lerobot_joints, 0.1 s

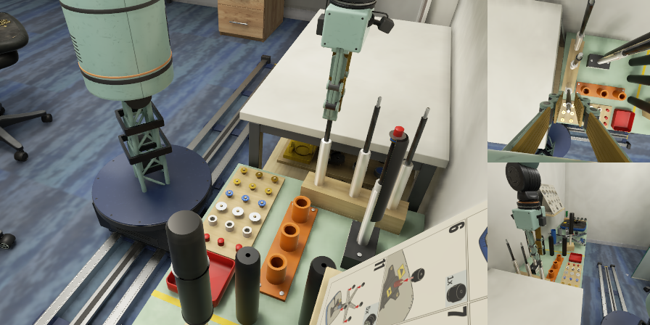R joints 63 49 115 0 17 -12, 341 -621 314, 0 0 -100, -78 -63 0, 32. Torso joints 219. Base. Camera -213 -1197 799, 36 67 -65, 88 -48 0
{"j1.pos": 63.4, "j2.pos": 48.9, "j3.pos": 114.6, "j4.pos": -0.3, "j5.pos": 16.7, "j6.pos": -12.1, "grip.pos": 18, "t1.pos": 219.4, "forward.pos": 0.0, "left.pos": 0.0, "turn_left.pos": 0.0}

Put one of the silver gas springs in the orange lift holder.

{"j1.pos": 63.4, "j2.pos": 48.9, "j3.pos": 114.7, "j4.pos": -0.3, "j5.pos": 16.6, "j6.pos": -12.1, "grip.pos": 0, "t1.pos": 219.3, "forward.pos": 0.1, "left.pos": 0.1, "turn_left.pos": 0.0}
